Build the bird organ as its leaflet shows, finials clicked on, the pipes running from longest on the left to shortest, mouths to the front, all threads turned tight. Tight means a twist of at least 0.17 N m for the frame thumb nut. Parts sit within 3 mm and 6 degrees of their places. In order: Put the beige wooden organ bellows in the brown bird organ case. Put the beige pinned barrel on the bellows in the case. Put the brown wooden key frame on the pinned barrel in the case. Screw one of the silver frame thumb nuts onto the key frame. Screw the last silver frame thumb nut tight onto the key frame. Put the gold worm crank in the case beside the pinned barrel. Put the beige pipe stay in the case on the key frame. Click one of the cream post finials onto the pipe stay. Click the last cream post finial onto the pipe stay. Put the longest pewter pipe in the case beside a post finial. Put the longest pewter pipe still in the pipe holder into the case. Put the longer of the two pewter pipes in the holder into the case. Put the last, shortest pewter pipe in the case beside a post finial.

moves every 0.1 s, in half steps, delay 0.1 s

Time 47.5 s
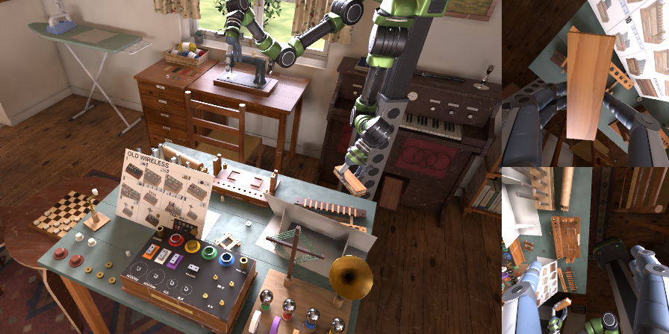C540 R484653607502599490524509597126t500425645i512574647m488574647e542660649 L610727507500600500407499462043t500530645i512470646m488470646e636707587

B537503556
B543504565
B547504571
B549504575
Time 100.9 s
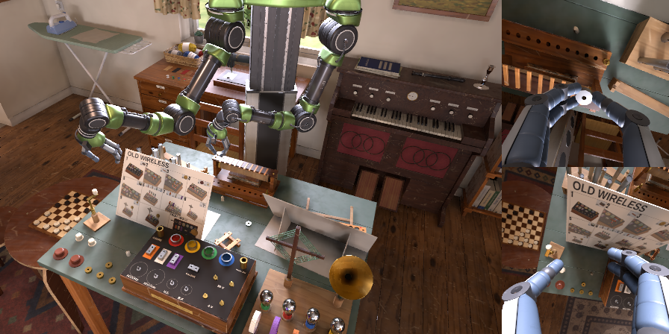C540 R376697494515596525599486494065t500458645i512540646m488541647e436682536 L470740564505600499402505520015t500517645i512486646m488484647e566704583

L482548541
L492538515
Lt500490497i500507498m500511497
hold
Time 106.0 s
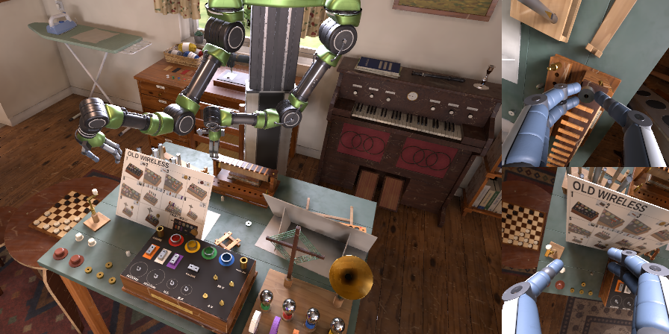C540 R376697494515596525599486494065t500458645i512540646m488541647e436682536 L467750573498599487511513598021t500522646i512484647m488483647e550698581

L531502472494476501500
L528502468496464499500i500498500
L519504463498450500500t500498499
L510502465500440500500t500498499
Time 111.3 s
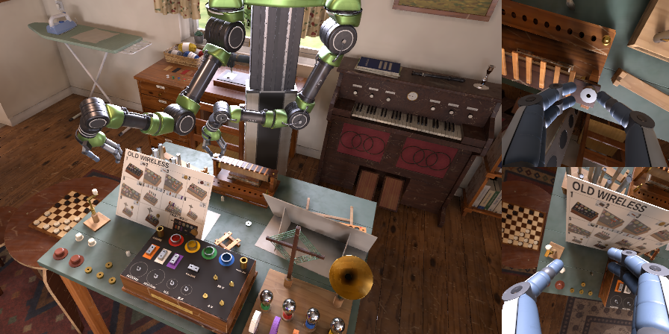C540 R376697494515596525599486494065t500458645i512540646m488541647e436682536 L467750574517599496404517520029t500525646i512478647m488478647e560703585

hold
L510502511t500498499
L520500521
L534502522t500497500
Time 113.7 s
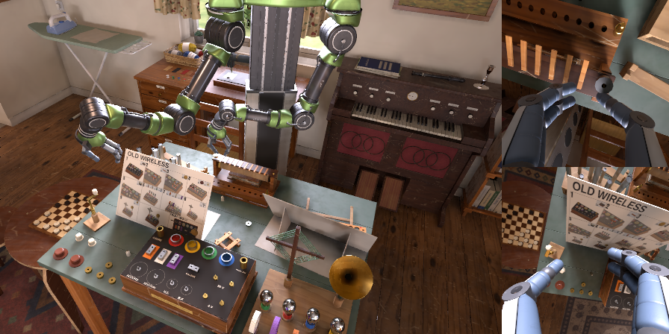C540 R376697494515596525599486494065t500458645i512540646m488541647e436682536 L474750577517599496404517520030t500525646i512478647m488478647e566705587

L516502457
L499502452
L484504455
L471504466
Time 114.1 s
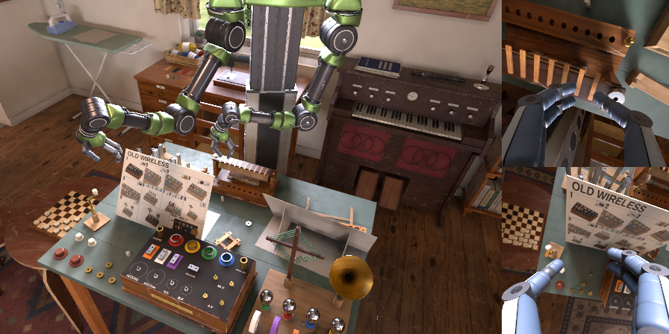C540 R376697494515596525599486494065t500458645i512540646m488541647e436682536 L477750571517599496404517520025t500520645i512478647m488478647e568705586

L462502479t500502501
L459502499t500503501
L462502514
L473502528
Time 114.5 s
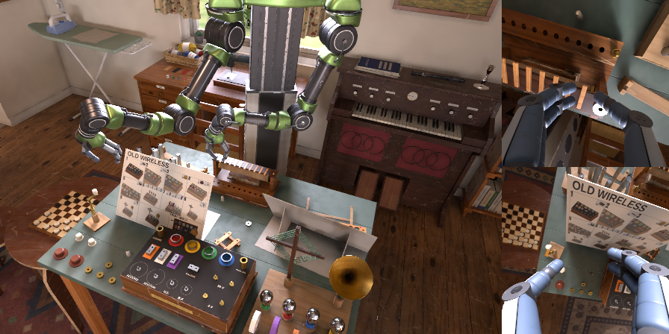C540 R376697494515596525599486494065t500458645i512540646m488541647e436682536 L471750568517598496404517520027t500522645i512478647m488478647e563704584

L483502537t500502500
L500502543
L517504543
L531504532t500498500
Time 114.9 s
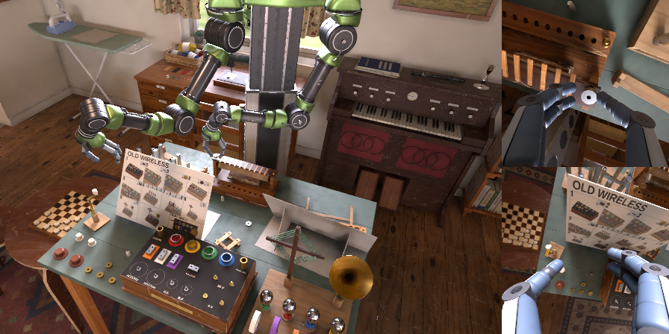C540 R376697494515596525599486494065t500458645i512540646m488541647e436682536 L468750574517599496404517520030t500525646i512478647m488478647e560703585

L541502518
L544502498t500496499
L541502483
L528504468t500496499
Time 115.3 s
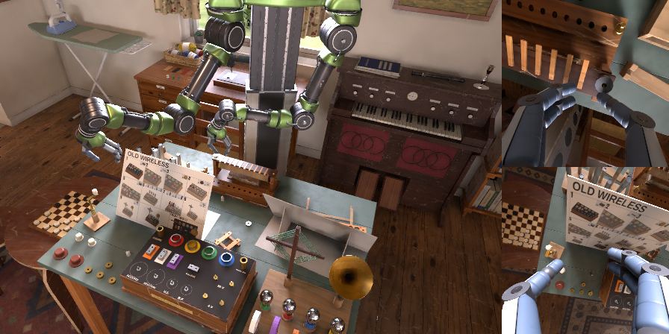C540 R376697494515596525599486494065t500458645i512540646m488541647e436682536 L474750577517599496404517520030t500525646i512478647m488478647e566705587

L516504459
L498504454
L484504455
L469502466
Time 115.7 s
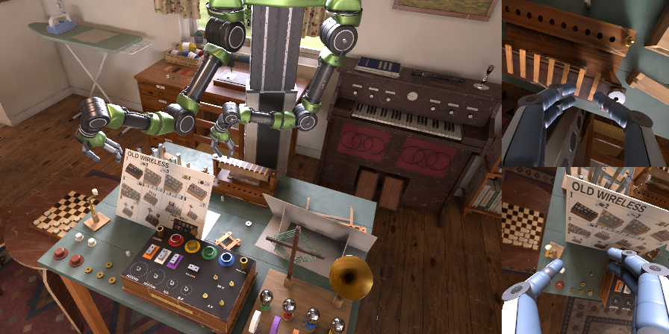C540 R376697494515596525599486494065t500458645i512540646m488541647e436682536 L477750571517599496404517520025t500520645i512478647m488478647e568705586

L460502478t500502501
L459502499t500503501
L462502514
L473502528
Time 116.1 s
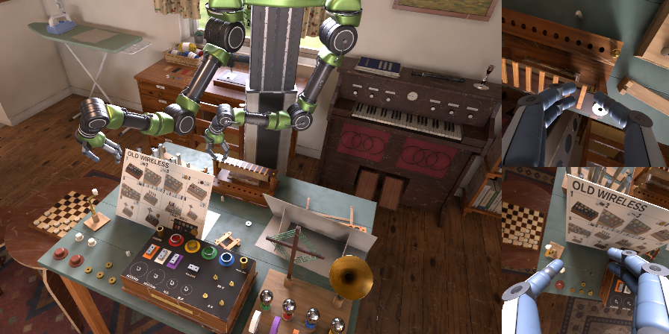C540 R376697494515596525599486494065t500458645i512540646m488541647e436682536 L471750568517598496404517520026t500522645i512478647m488478647e563704584

L483502535t500502500
L493502529
hold
hold
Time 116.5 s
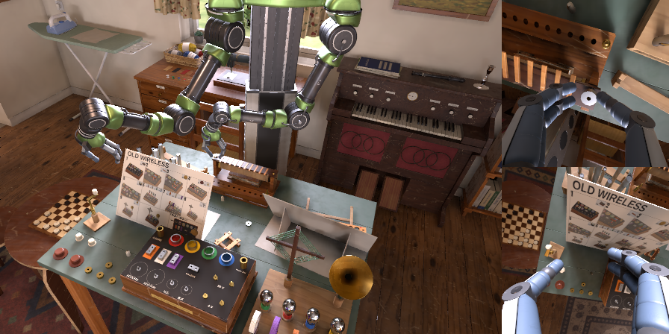C540 R376697494515596525599486494065t500458645i512540646m488541647e436682536 L467750573517598496404517520030t500525646i512478647m488478647e560703585

hold
L502504500t500498500
hold
Lt500497500
Lt500497499
hold
Lt500497499
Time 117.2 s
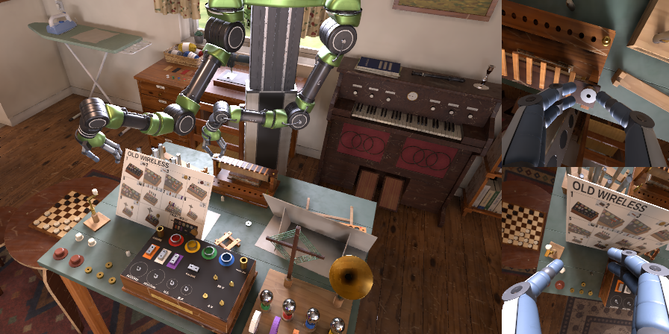C540 R376697494515596525599486494065t500458645i512540646m488541647e436682536 L467750573517599496404517520029t500524646i512478647m488478647e560703585

L505502505
L514502518
L525502524t500497499
L536502521t500496499
L541502508
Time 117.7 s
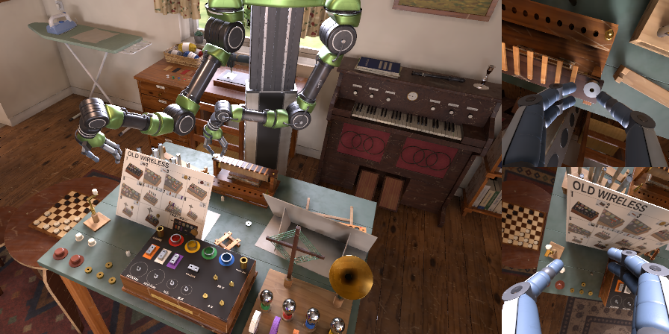C540 R376697494515596525599486494065t500458645i512540646m488541647e436682536 L470750576517599496404517520030t500525646i512478647m488478647e561703586

L543502492t500495499
L537502474t500495499
L526502461
L508502457t500499500
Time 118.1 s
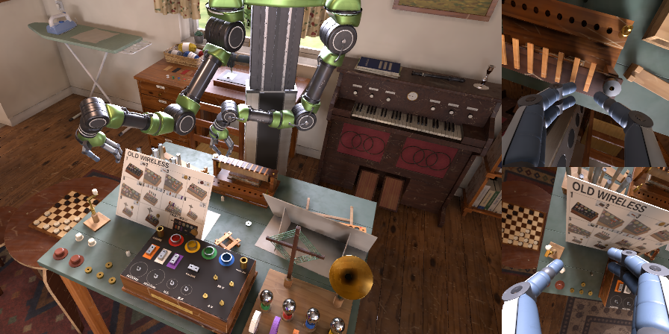C540 R376697494515596525599486494065t500458645i512540646m488541647e436682536 L476750575517599496404517520025t500521645i512478647m488478647e568705587

L492504457t500502501
L476504463t500503501
L465502473
L459502490t500503500
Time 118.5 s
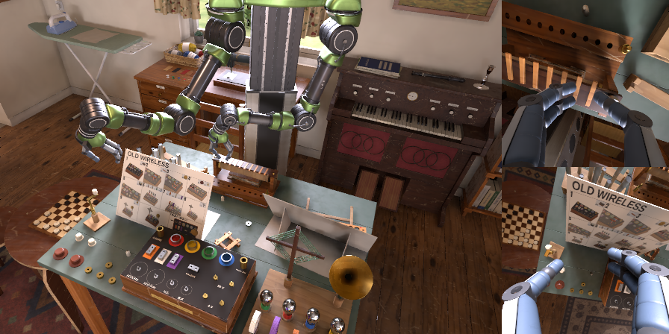C540 R376697494515596525599486494065t500458645i512540646m488541647e436682536 L475750568517599496404517520026t500521645i512478647m488478647e567705585

L459502507
L466502521
L478502534
L492502541t500502501
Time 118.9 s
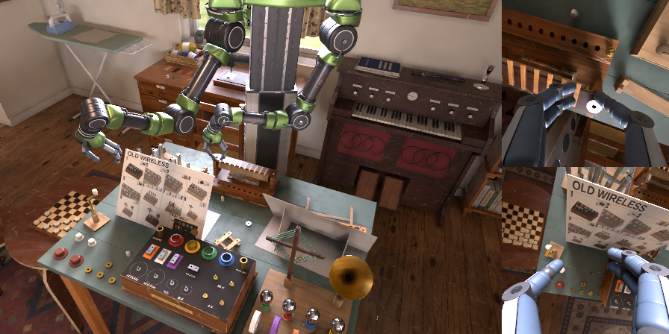C540 R376697494515596525599486494065t500458645i512540646m488541647e436682536 L469750569517598496404517520027t500523645i512478647m488478647e561703584

L508502545
L524502539
L537504527t500498500
L543502508t500497500
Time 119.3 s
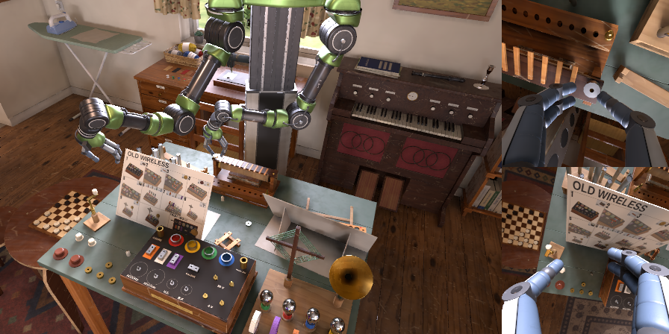C540 R376697494515596525599486494065t500458645i512540646m488541647e436682536 L470750576517599496404517520031t500526646i512478647m488478647e561703586

L544504490t500496499
L535502475t500496499
L523504462t500496499
L507502454t500498499
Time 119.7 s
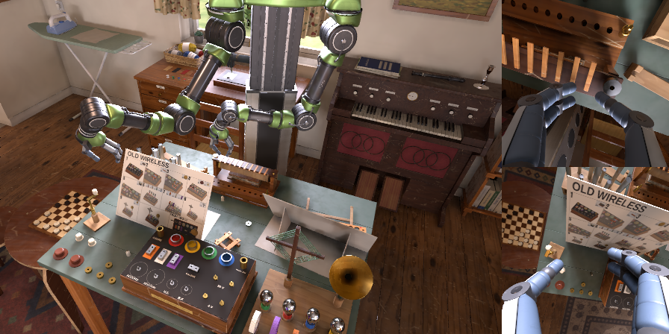C540 R376697494515596525599486494065t500458645i512540646m488541647e436682536 L476750575517599496404517520027t500522645i512478647m488478647e568705587

L493504453
L476504461
L465502473t500502501
L459502490
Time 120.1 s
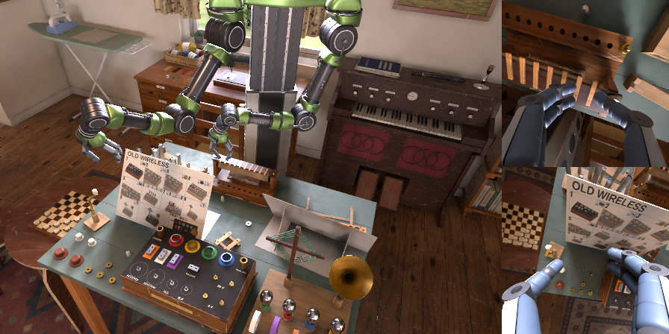C540 R376697494515596525599486494065t500458645i512540646m488541647e436682536 L475750568517599496404517520026t500521645i512478647m488478647e567705585

L459502507
L466502523t500502500
L478502534
L493502539t500502500
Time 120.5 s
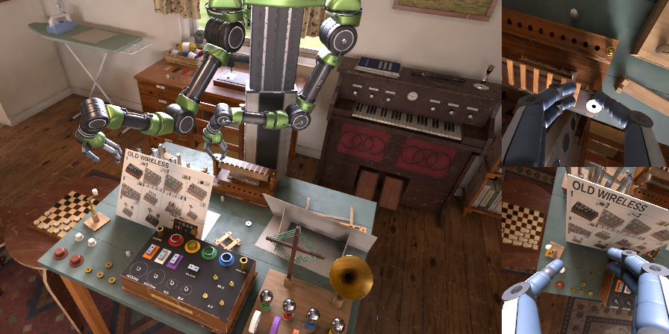C540 R376697494515596525599486494065t500458645i512540646m488541647e436682536 L468750569517598496404517520027t500522645i512478647m488478647e561703584

L510502544
L524502537
L537504527t500498500
L543504510t500497500
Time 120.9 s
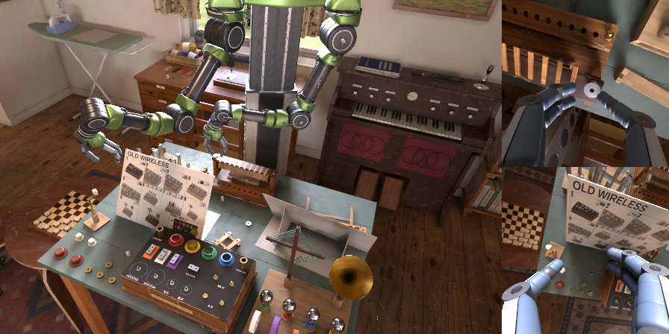C540 R376697494515596525599486494065t500458645i512540646m488541647e436682536 L470750576517599496404517520031t500526646i512478647m488478647e561703586

L543504492t500496499
L535502475t500496499
L524502460
L507502454t500498500
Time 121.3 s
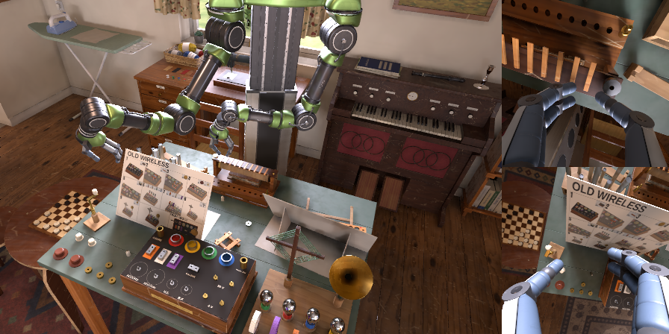C540 R376697494515596525599486494065t500458645i512540646m488541647e436682536 L476750576517599496404517520027t500522645i512478647m488478647e568705587

L493504453
L476504461t500501500
L465502473
L459502490t500502500
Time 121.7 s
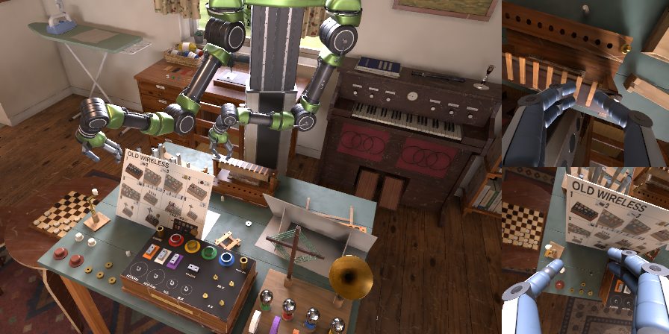C540 R376697494515596525599486494065t500458645i512540646m488541647e436682536 L475750568517599496404517520026t500521645i512478647m488478647e567705585

L461502507
L468502523t500502501
L478502534
L488502534
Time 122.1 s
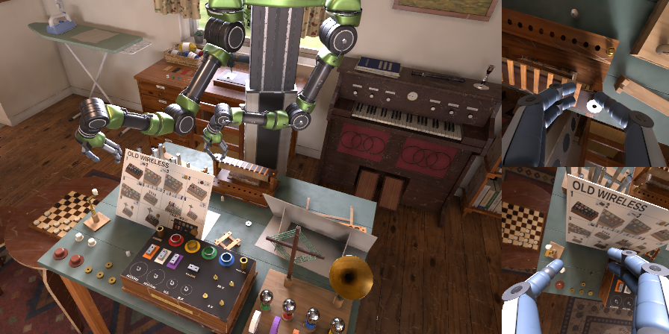C540 R376697494515596525599486494065t500458645i512540646m488541647e436682536 L469750569517598496404517520027t500522645i512478647m488478647e561703584

L496504526
hold
hold
Lt500498499
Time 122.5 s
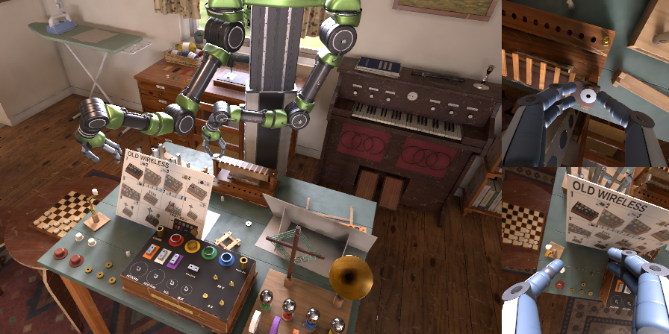C540 R376697494515596525599486494065t500458645i512540646m488541647e436682536 L467750573517598496404517520030t500525646i512478647m488478647e560703585

hold
hold
L510502511t500497499
L521502524
L533502526
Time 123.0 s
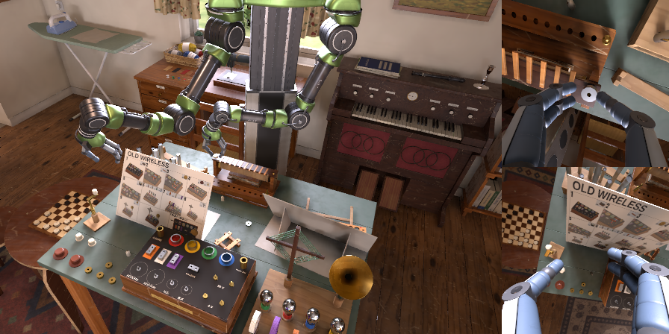C540 R376697494515596525599486494065t500458645i512540646m488541647e436682536 L468750574517599496404517520030t500525646i512478647m488478647e560703585

L541502516t500496499
L544502498t500495499
L541502483
L528502468t500496500
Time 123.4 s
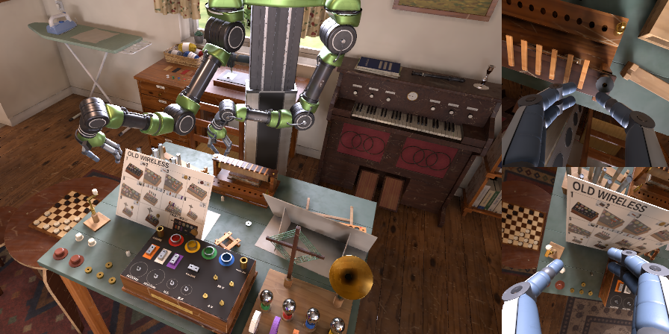C540 R376697494515596525599486494065t500458645i512540646m488541647e436682536 L474750577517599496404517520027t500522645i512478647m488478647e566705587

L516502461t500500501
L500504457t500502501
L485504459
L470502468t500502500
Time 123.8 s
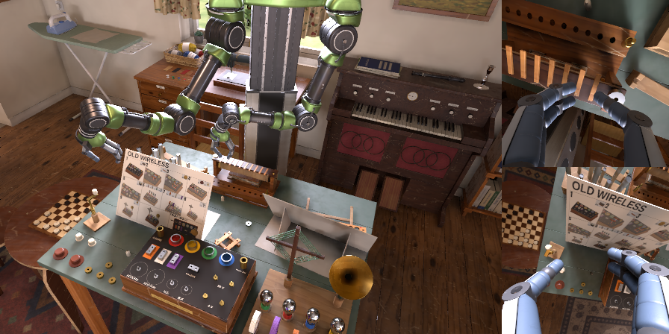C540 R376697494515596525599486494065t500458645i512540646m488541647e436682536 L477750571517599496404517520026t500521646i512478647m488478647e569705586

L461502481t500502500
L459502499t500503500
L462502514
L470502530
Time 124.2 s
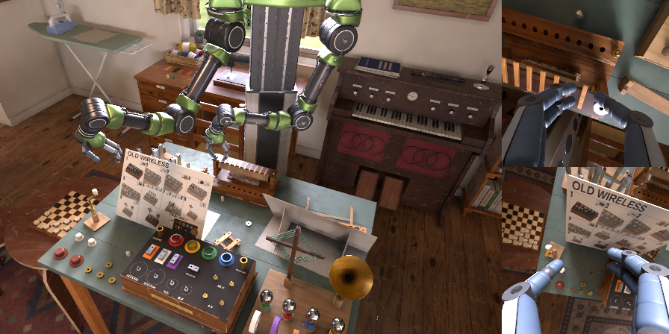C540 R376697494515596525599486494065t500458645i512540646m488541647e436682536 L470750568517598496404518520026t500521645i512478647m488478647e561703584

L483502539
L500504545t500503501
L516504545
L533504535t500499500
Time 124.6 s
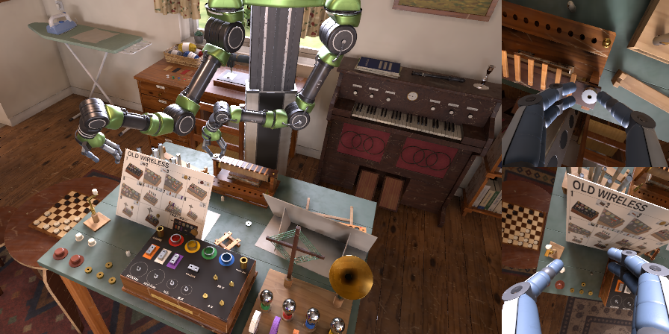C540 R376697494515596525599486494065t500458645i512540646m488541647e436682536 L468750575517598496404517520031t500526646i512478647m488478647e561703586

L541502518t500497500
L543502500t500497499
L539502483t500497499
L528504468t500496499
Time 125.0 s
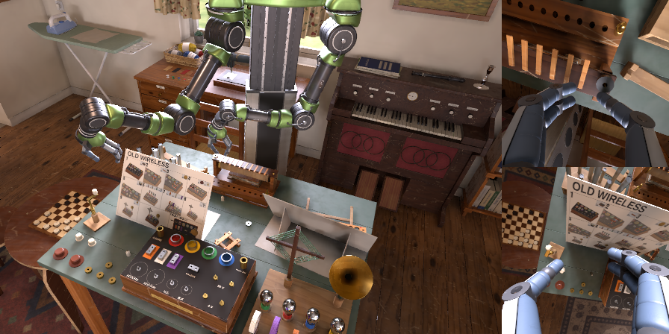C540 R376697494515596525599486494065t500458645i512540646m488541647e436682536 L474750577517599496404517520030t500525646i512478647m488478647e566705587

L516504459
L498504456t500499500
L485502459
L470502470t500501500
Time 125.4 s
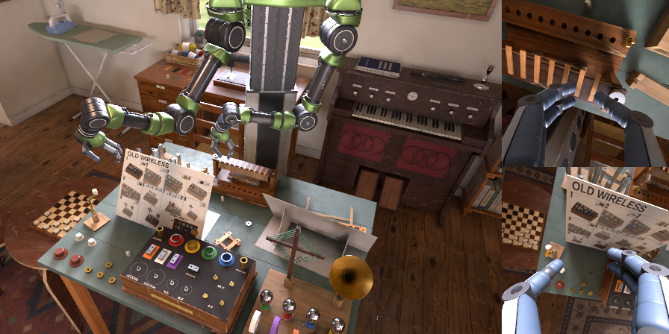C540 R376697494515596525599486494065t500458645i512540646m488541647e436682536 L477750571517599496404517520026t500521645i512478647m488478647e569705586

L461502481
L459502499
L462502514t500503501
L473502528
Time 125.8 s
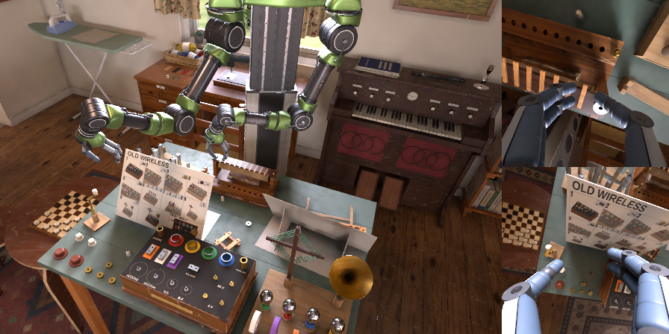C540 R376697494515596525599486494065t500458645i512540646m488541647e436682536 L470750568517598496404518520026t500521645i512478647m488478647e561703584

L483502539
L500504545
L516504545
L533504533
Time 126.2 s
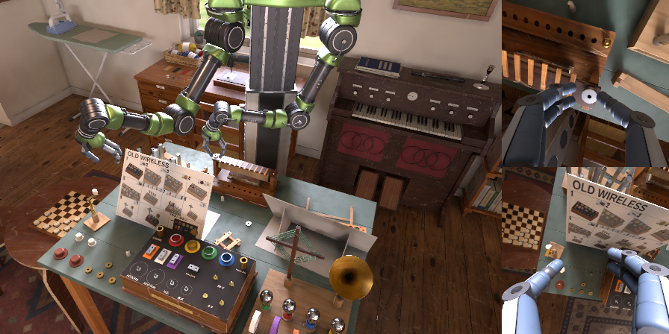C540 R376697494515596525599486494065t500458645i512540646m488541647e436682536 L468750575517599496404517520031t500526646i512478647m488478647e561703586

L543504518
L543504500t500497500
L541504483t500496499
L530502468t500496499
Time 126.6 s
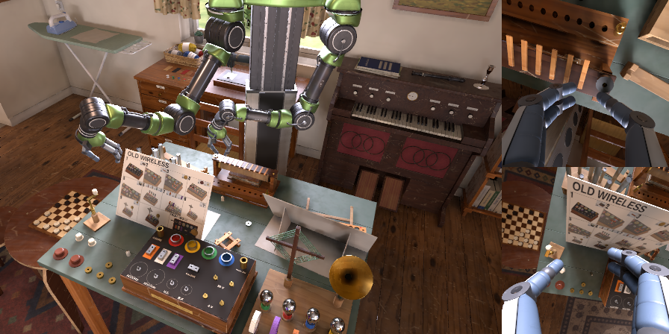C540 R376697494515596525599486494065t500458645i512540646m488541647e436682536 L475750577517599496404517520029t500524646i512478647m488478647e567705587

L517502461
L507504471t500499500
L502504484t500501500
hold
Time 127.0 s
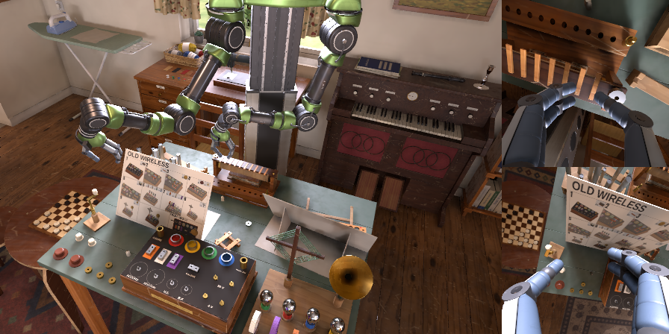C540 R376697494515596525599486494065t500458645i512540646m488541647e436682536 L478750572517599496404517520027t500522645i512478647m488478647e569705586

hold
hold
L492502484
L482502471
L470502470
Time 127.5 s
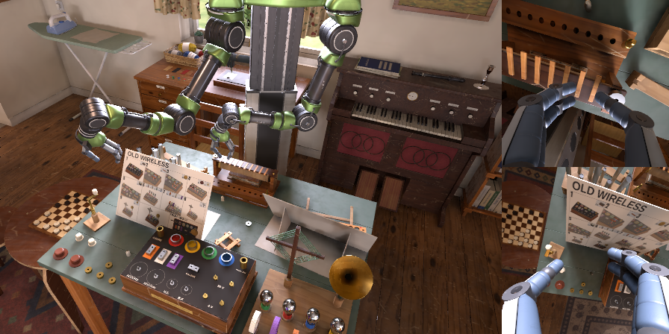C540 R376697494515596525599486494065t500458645i512540646m488541647e436682536 L477750570517599496404517520027t500522645i512478647m488478647e569705586

L461502481
L459502499
L460502513
L471502528
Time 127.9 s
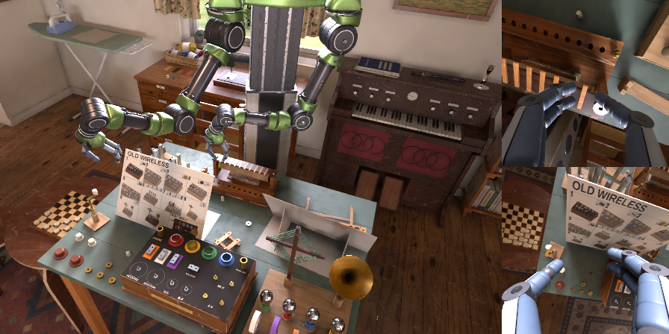C540 R376697494515596525599486494065t500458645i512540646m488541647e436682536 L470750568517598496404518520027t500523645i512478647m488478647e561703584

L483502537
L502502542
L517504541
L533504533t500499500
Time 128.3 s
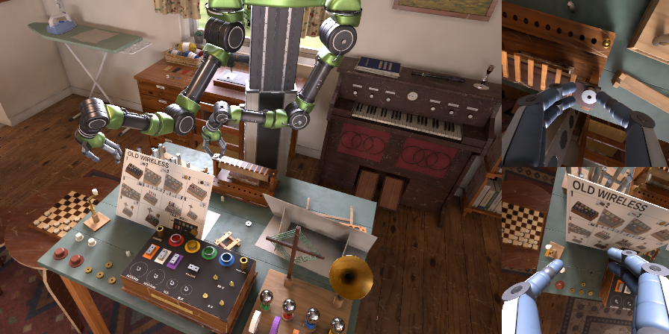C540 R376697494515596525599486494065t500458645i512540646m488541647e436682536 L468750573517599496403517520030t500525646i512478647m488478647e560703585

L542504520
L545504500t500496500
L543504483
L533504467t500494499
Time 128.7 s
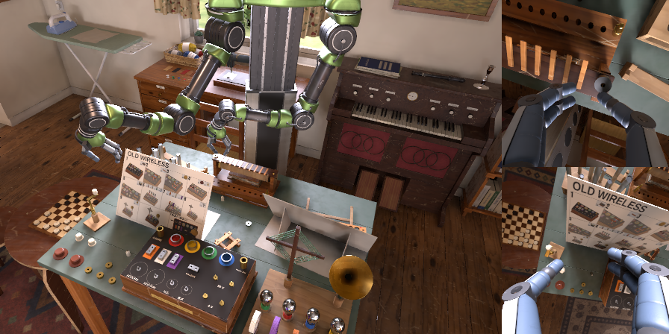C540 R376697494515596525599486494065t500458645i512540646m488541647e436682536 L474750577516599496404517520032t500527646i512478647m488478647e565705587

L521504456
L501504451t500497499
L485504457t500501500
L470504468
